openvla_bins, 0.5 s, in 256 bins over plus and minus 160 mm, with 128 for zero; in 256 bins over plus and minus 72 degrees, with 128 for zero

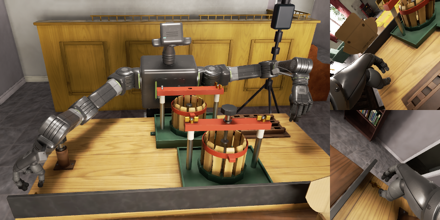R -437 246 849, 0 88 47, -99 7 -13, 30, tips 15 24 124, 24 69 125, 7 70 126, -10 40 66, -22 39 60. L 546 29 1102, 0 89 46, 19 -45 87, 19, tips 15 -29 125, 24 -64 126, 7 -64 126, -10 -40 66, -21 -39 60. Base. Camera 674, 0 -89 -46

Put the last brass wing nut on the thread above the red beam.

126 143 131 128 130 130 79 128 128 128 128 128 128 128 128 128 128 128 128 128 128 128 128 128 128 128 128 128 52 128 128 128 128 128 128 128 128 128 128 128 128 128 128 128 128 128 128
